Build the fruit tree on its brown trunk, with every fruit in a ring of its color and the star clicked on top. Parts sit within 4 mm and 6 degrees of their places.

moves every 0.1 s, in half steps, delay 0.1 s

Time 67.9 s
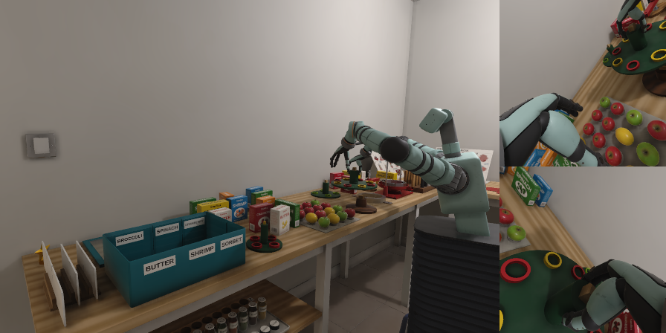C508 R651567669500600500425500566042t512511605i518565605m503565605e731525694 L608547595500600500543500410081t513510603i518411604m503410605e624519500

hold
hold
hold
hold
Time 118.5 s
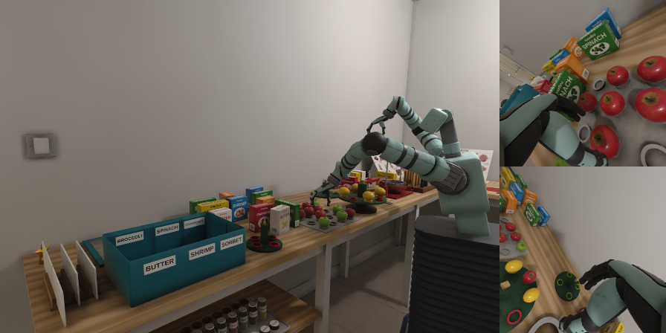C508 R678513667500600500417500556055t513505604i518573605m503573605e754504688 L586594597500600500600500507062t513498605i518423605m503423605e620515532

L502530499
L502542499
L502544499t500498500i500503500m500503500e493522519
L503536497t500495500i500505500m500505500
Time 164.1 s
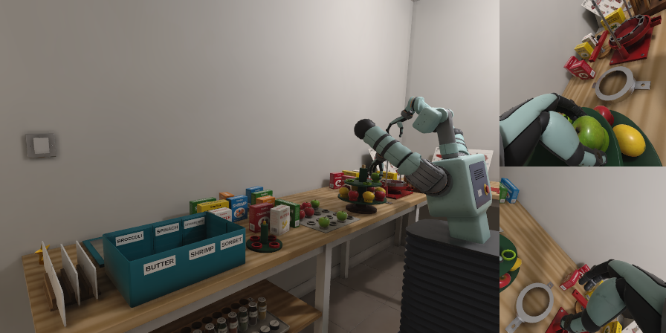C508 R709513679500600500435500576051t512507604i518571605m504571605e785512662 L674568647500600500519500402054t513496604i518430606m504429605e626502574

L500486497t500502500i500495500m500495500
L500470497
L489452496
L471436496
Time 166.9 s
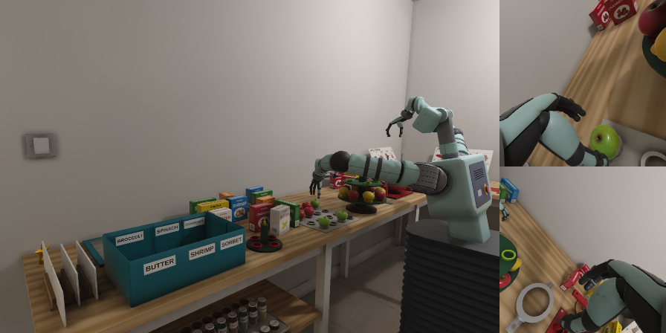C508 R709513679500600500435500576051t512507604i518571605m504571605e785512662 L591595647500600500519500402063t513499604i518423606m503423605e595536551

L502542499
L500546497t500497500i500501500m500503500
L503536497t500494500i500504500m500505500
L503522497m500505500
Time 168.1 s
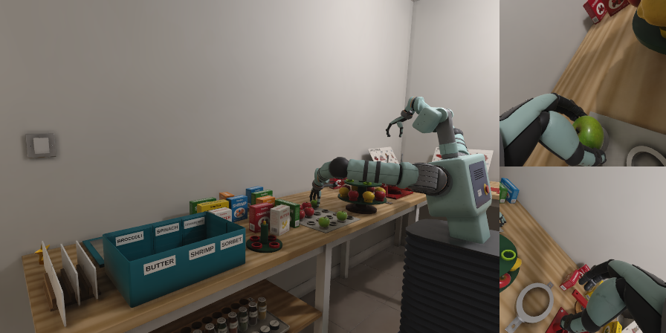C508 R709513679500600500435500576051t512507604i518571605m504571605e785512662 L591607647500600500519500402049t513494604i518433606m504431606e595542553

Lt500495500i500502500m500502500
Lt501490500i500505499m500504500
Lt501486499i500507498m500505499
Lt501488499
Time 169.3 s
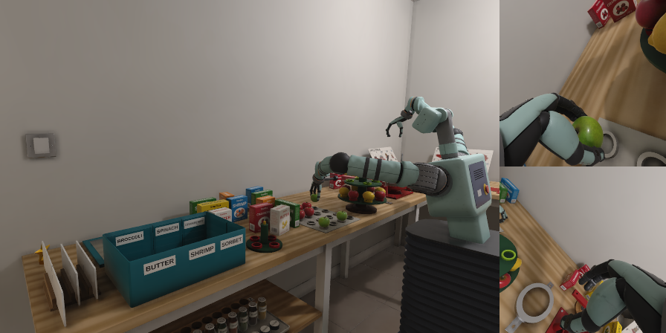C508 R709513679500600500435500576051t512507604i518571605m504571605e785512662 L591596647500600500520500402045t513491604i518435605m503433605e595537552

L529380504500492500500
L543382511500490500500
L557388515500490500500
L574400519500490500500
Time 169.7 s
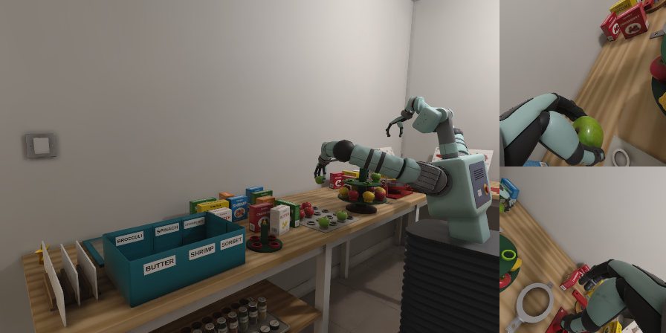C508 R709513679500600500435500576051t512507604i518571605m504571605e785512662 L599570649500600500527500404045t512492604i518435605m503433605e598524552

L588414521500490500500e544440537
L601432525500490500500
R500496497 L610448528500490500500
L614464530500490500500
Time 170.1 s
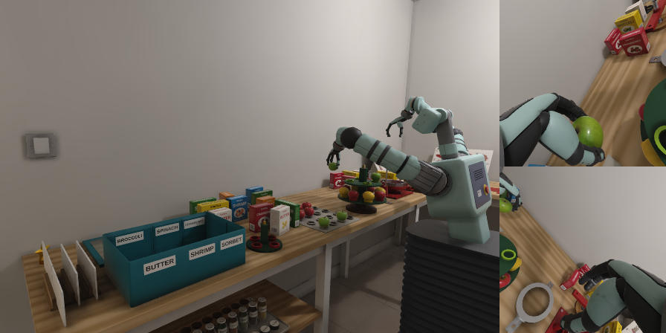C508 R709513679500600500435500576051t512507604i518571605m504571605e785513662 L619554655500600500534500406045t512491604i518435605m503433605e607511559

L615478529500492500500
L614494527500492500500
L604510525502492499500
L585530520502492499500
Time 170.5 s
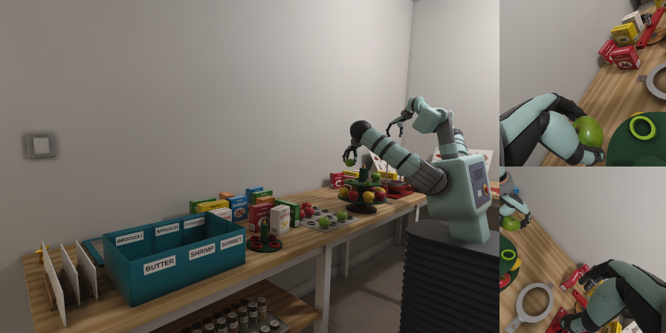C508 R709513679500600500435500576051t512507604i518571605m504571605e784513662 L644551662499600500541500409045t512491604i518435605m503433605e621504571

L561546514e539510540
L535554507502498499500e523512528
L516552500e508520522
L505540496
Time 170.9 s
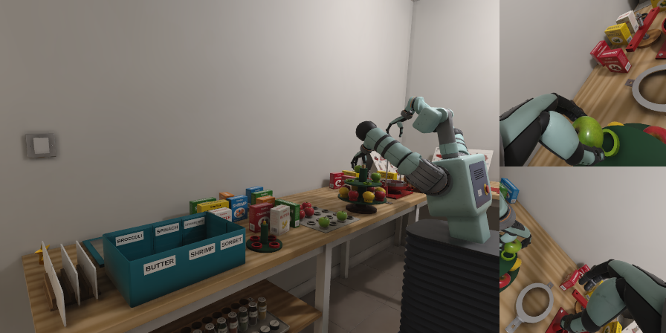C508 R709513679500600500435500576051t512507604i518571605m504571605e785512662 L656562665500600500544500410045t512491604i518435605m503433605e630504579

L502524496500500500500
L500510497
hold
hold
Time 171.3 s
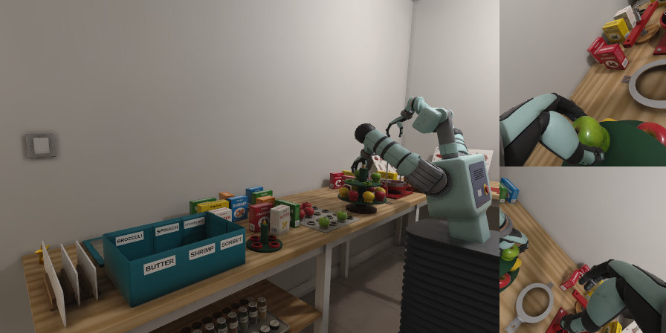C508 R709513679500600500435500576051t512507604i518571605m504571605e785512662 L656567665500600500544500410045t512491604i518435605m503433605e630507580

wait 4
L499496496
hold
hold
hold
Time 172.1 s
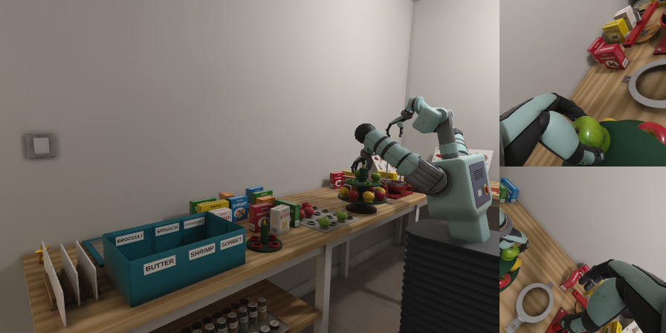C508 R709513679500600500435500576051t512507604i518571605m504571605e785512662 L656567665500600500544500410045t512491604i518435605m503433605e629507580

L499500498t500494500i500504500m500502500
L499504498t500501500i500501500m500501500
Li500499500m500499500
Lt500501500i500498500m500498500
L500498497t500502500i500498500m500497500
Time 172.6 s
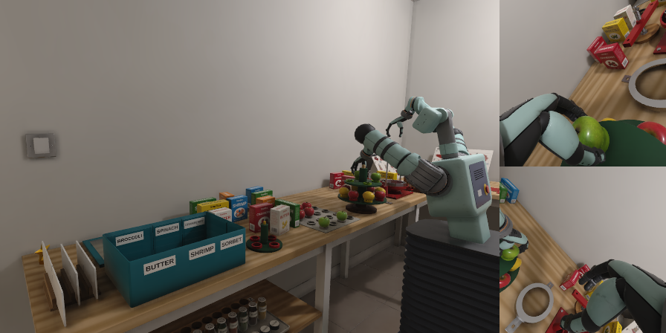C508 R709513679500600500435500576051t512507604i518571605m504571605e785512662 L656568666500600500544500410047t513493604i518434606m503433605e629507581

Lt500503500i500497500m500497500
Lt500504500i500493500m500495500
Lt500502500i500494500
L499494496
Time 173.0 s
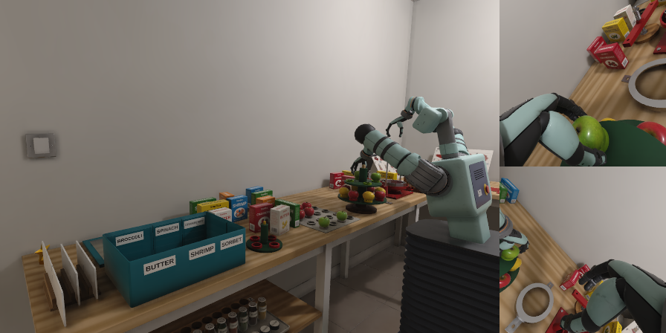C508 R709513679500600500435500576051t512507604i518571605m504571605e785512662 L656568666500600500544500410053t513496605i518430606m503429605e629507581

L499478496t500502500i500496500m500495500
L499458496
L498430491500502500500
L494410484500506500500
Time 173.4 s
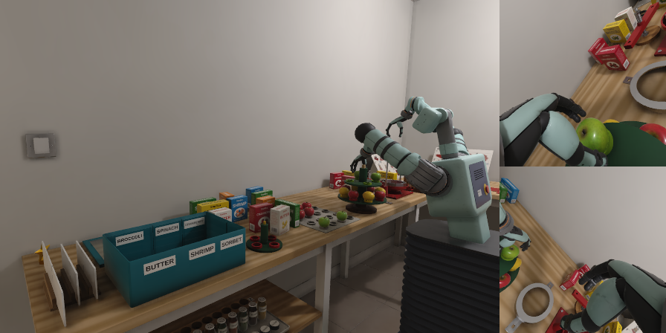C508 R709513679500600500435500576051t512507604i518571605m504571605e785512662 L656564665500600500544500410061t512498605i518424606m503424605e629506580

L484402472500512500500
L474408457500516500500
L464428439500518500500
L456450425500520500500
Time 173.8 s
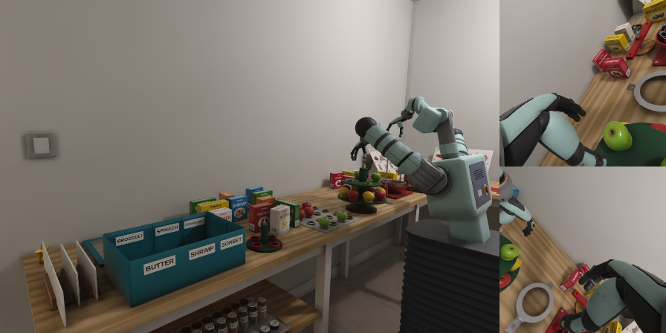C508 R709513679500600500435500576051t512507604i518571605m504571605e785512662 L653544660500600500536500407063t512498605i518423606m503423605e626499571

L446474410500522500500
L438494398497522500500e428514401
L436506392497524500500e433524395
L436516392497524500500
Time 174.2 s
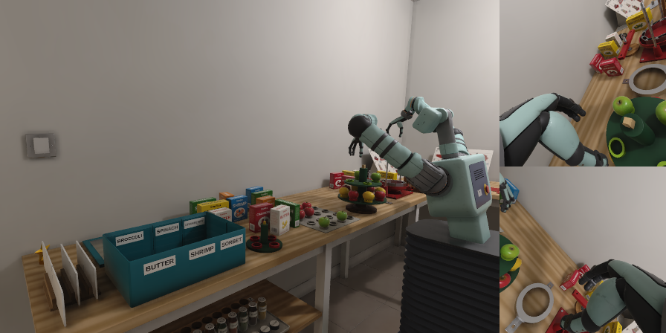C508 R709513679500600500435500576051t512507604i518571605m504571605e785513662 L641538641500600501521501402063t512498605i518423606m503423605e611499552

L437528394499524498500
L437538396497524500500
L442552403497524500500
L447566409497524500500
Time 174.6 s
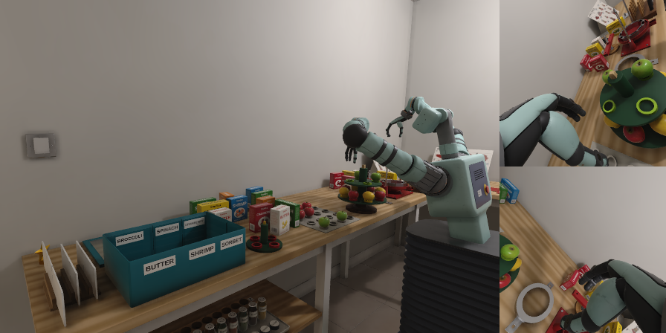C508 R709513679500600500435500576051t512507604i518571605m504571605e785513662 L627544619500600501503501400063t512498605i518423606m503423605e599509527

L453580419497524500500
L459592430497524500500
L467602445500524500500
L475606458500524500500e500532466
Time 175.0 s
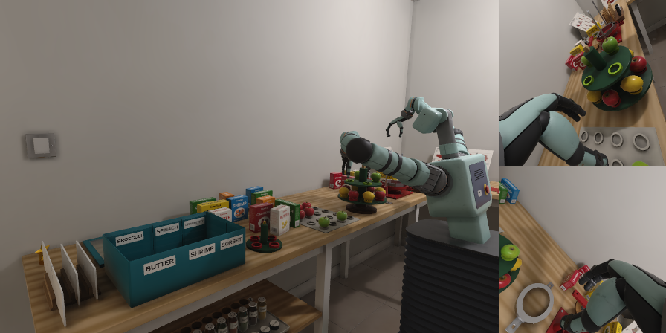C508 R709513678500600500435500576051t512507604i518571605m504571605e785513662 L617561601500600500484500401063t512498605i518423606m503423605e597521506

L486602470497520500500e497522487
L492590481498514501500
L497574490500508500500
L499558496500504500500
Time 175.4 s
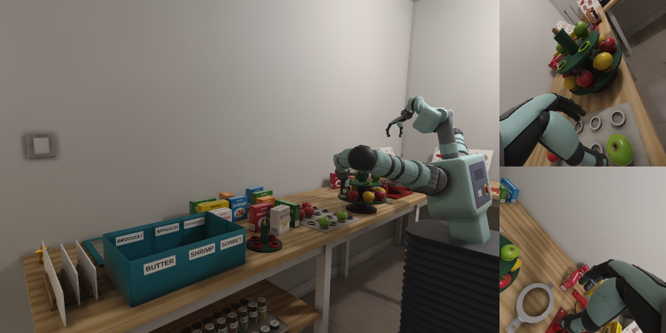C508 R709513679500600500435500576051t512507604i518571605m504571605e785513662 L613584594500600500470500405063t512498605i518423606m503423605e596526501

L500540497
L502524496
L503510497
L502500499
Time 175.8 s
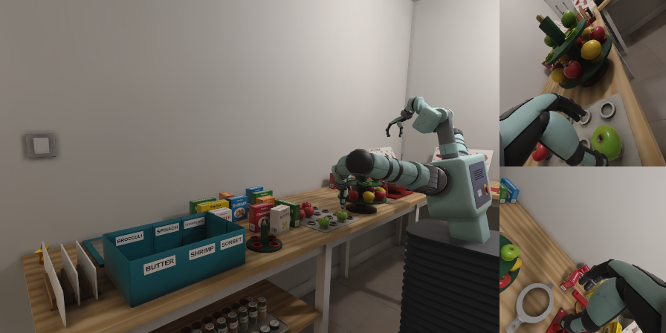C508 R709513679500600500435500576051t512507604i518571605m504571605e785513662 L612594594500600500468500405063t512498605i518423606m503423605e595530502

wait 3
L502498499
L503498500
hold
hold
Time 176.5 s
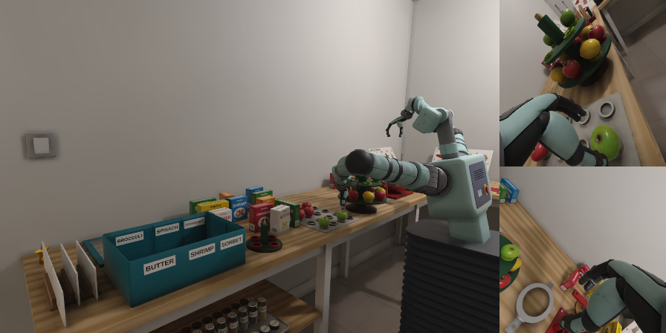C508 R709513679500600500435500576051t512507604i518571605m504571605e785513662 L612594594500600500468500405063t512498605i518423606m503423605e595530503

hold
L502514499
L502532499
L502542499
L502544499t500497500i500501500m500503500
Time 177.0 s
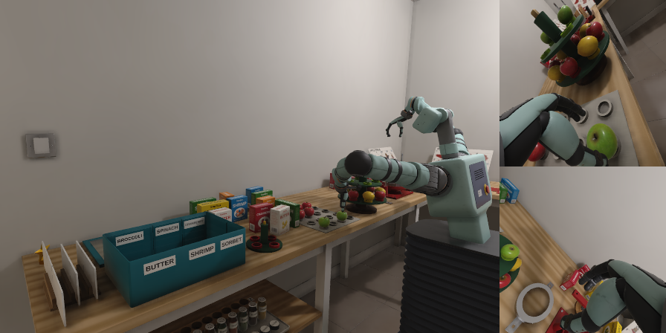C508 R709513679500600500435500576051t512507604i518571605m504571605e785513662 L612598594500600500468500405063t512498605i518423606m503423605e594531504

L502534499t500495500i500503500m500505500
L503522497
L503510497t500495500i500503500m500505500
Lt500496500i500503500m500505500
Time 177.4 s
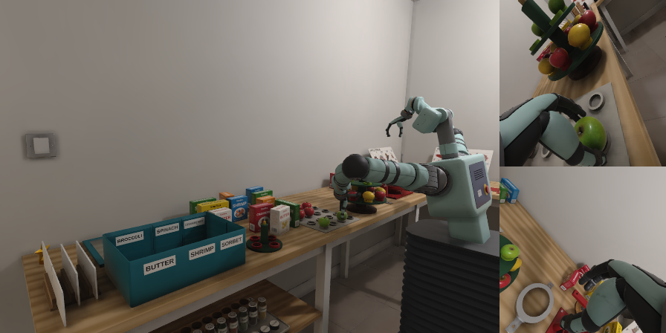C508 R709513679500600500435500576051t512507604i518571605m504571605e785513662 L612606594500600500468500405056t513495605i518426606m503427605e593534506

Lt500496500i500504500m500505500
Lt500501500m500505500
Li500504500m500505500
Li500504500m501500500
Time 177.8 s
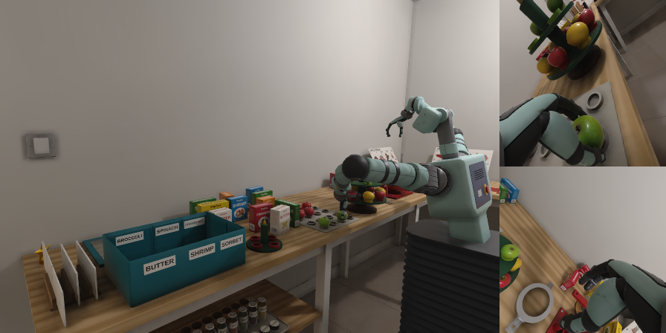C508 R709513679500600500435500576051t512507604i518571605m504571605e785513662 L612607594500600500468500405050t513493605i518429606m503431605e593535506

Li500504500m500499500
Li500505500
Li500505500
Lt500497500i500502500m500501500
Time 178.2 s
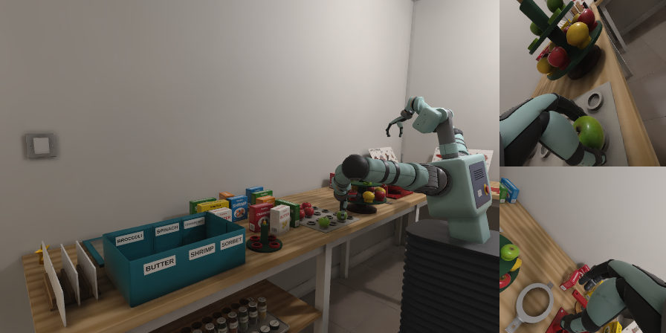C508 R709513679500600500435500576051t512507604i518571605m504571605e785513662 L613607594500600500468500405050t513495605i518433606m503431606e593535506

Lt500492500i500504499m500503499
Lt501487500i500506499m500504499
Li500507498m500504499
Lt501488499i499508499m500505499
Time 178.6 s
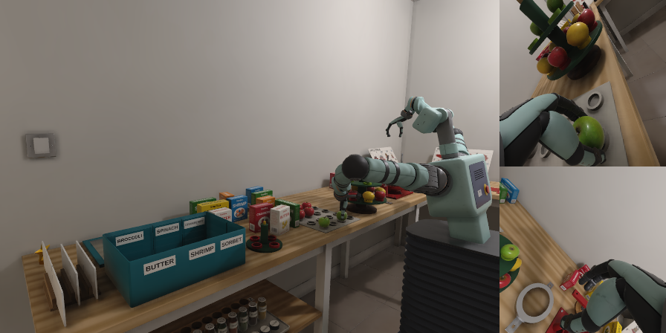C508 R709513679500600500435500576051t512507604i518571605m504571605e785513662 L613607594500600500468500405047t513493605i518434605m503433605e593535506

Li499509499
L502494499
L502478499t500488499
L503458500
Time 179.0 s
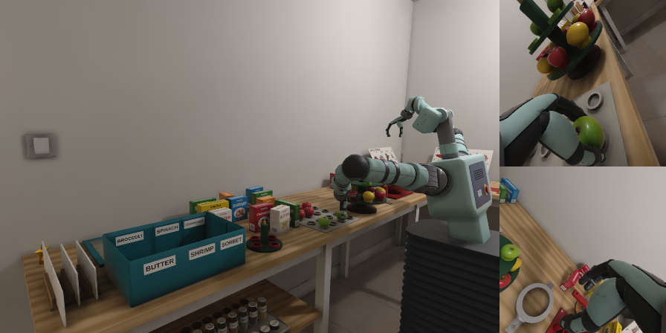C508 R709513679500600500435500576051t512507604i518571605m504571605e785513662 L612607594500600500468500405046t513493605i518435605m503433605e593535506

L506432508
L510410518
L518400534
L527398551e497468549
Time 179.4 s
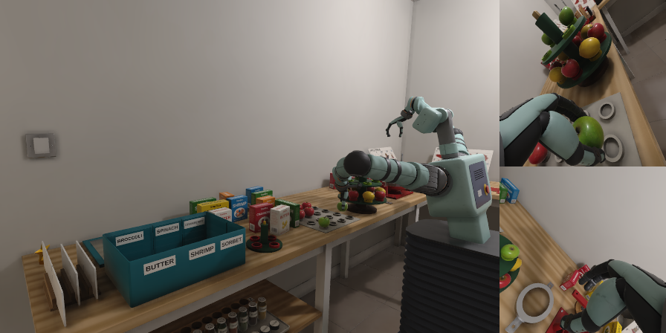C508 R709513678500600500435500576051t512507604i518571605m504571605e785513662 L613593596500600500468500405046t513493605i518435605m503434605e594530504

L535408570e493468573
L542420582e495470590
L547432591
L550444597
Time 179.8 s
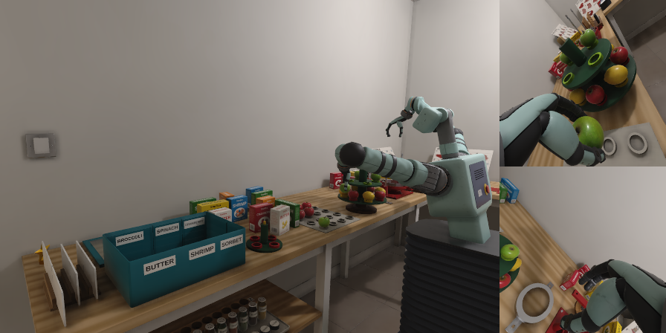C508 R709513679500600500435500576051t512507604i518571605m504571605e785512662 L620573611500600500468500405046t513493605i518435605m503434605e593523519

L552458600
L551468598
L545480588
L537490576e530494582
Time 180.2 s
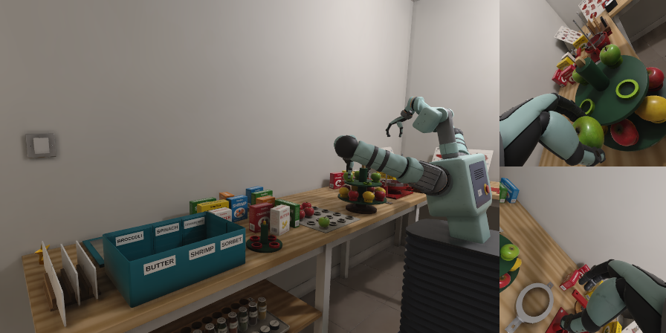C508 R709513679500600500435500576051t512507604i518571605m504571605e785512662 L631564633500600499468499405046t513493605i518435605m503434605e597519543

L529502559
L522510542
L511516522
L504518505
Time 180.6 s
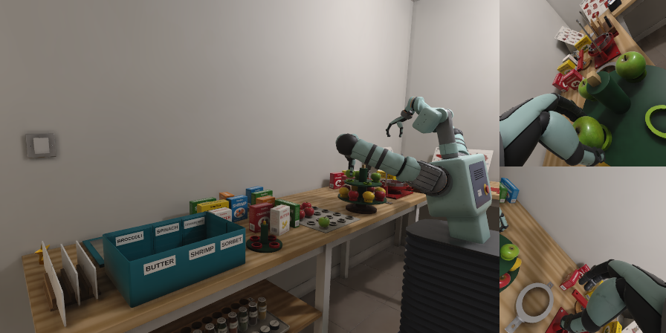C508 R709513679500600500435500576051t512507604i518571605m504571605e785512662 L638564647500600499468500405046t513493605i518435605m503434605e602518557

L499510496
hold
L500498497
hold
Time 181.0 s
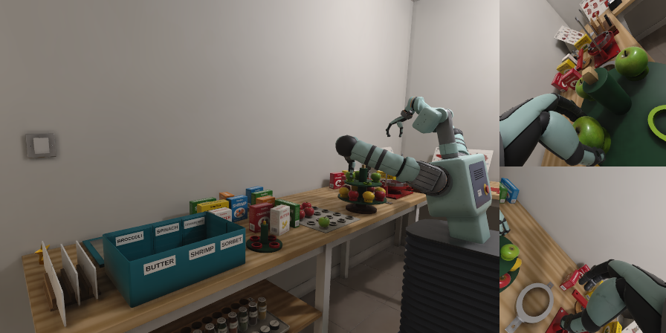C508 R709513679500600500435500576051t512507604i518571605m504571605e785512662 L639567648500600500468500405046t513493605i518435605m503434605e602519558

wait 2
L499496496
hold
L499496496
hold
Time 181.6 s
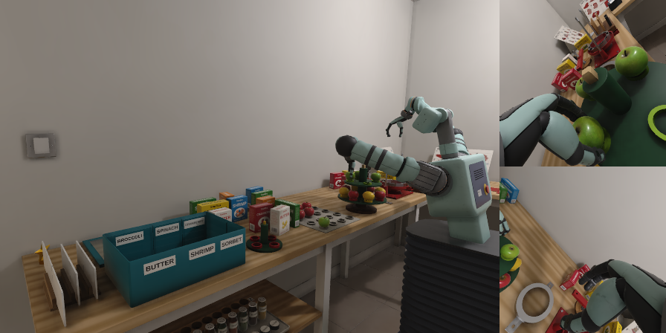C508 R709513679500600500435500576051t512507604i518571605m504571605e785512662 L639567648500600500468500405046t513493605i518435605m503434605e602519558

hold
L500502497t500491499i500506499m500503500
L502506499t500497500i500502500m500501500
Lt500501500i500499500m500499500
Lt500501500
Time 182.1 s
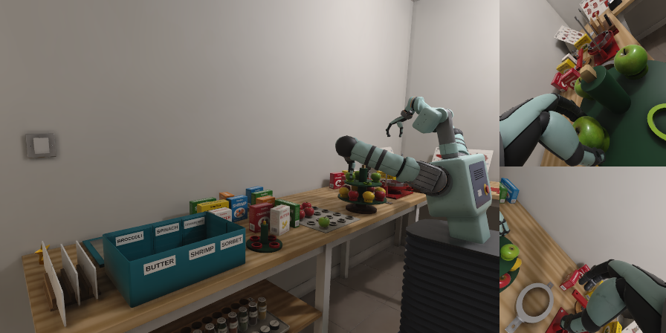C508 R709513679500600500435500576051t512507604i518571605m504571605e785512662 L639568648500600500468500405047t512493604i518435605m503433605e602520558

Lt500502500i500498500m500498500
Lt500502500i500497500m500497500
Lt500505500i500493500m500494500
Lt500503500i500493500m500494500
L500496497t501500500i500496500m500497500
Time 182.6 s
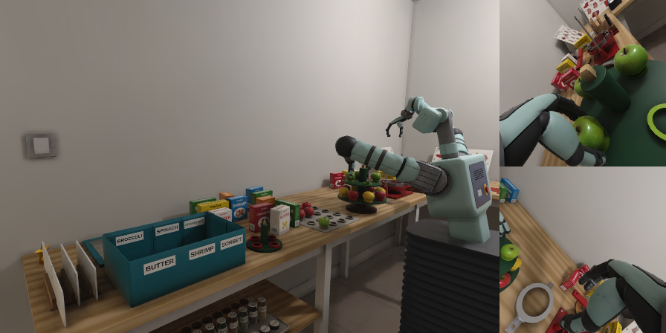C508 R709513679500600500435500576051t512507604i518571605m504571605e785512662 L639568648500600500468500405056t513497604i518429606m503429605e602520558

L499482496t500501500i500495500m500495500
L498464494
L490450482t500501500
L478444464
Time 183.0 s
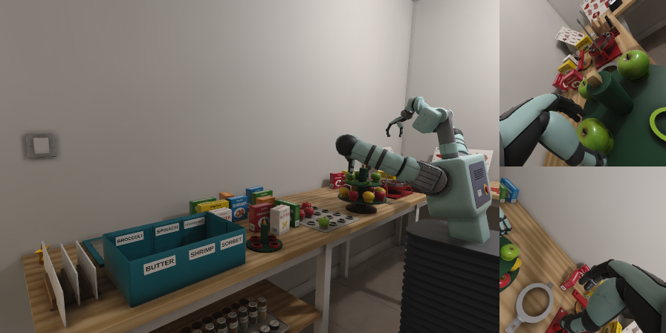C508 R709513679500600500435500576051t512507604i518571605m504571605e785512662 L638563647500600500468500405063t513499604i518424606m503423605e602519558

L459454438m501500500
L441468414
L431486399e472504398
L429502393e480508395
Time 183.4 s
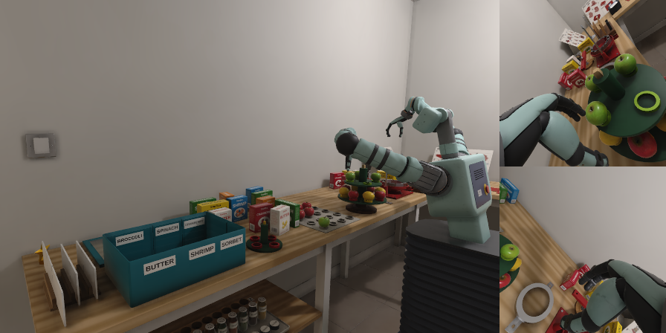C508 R709513679500600500435500576051t512507604i518571605m504571605e785512662 L628555633500600501468501405063t513499604i518423606m504423605e598516544

L429514393
L428522396
L430530397
L431538396
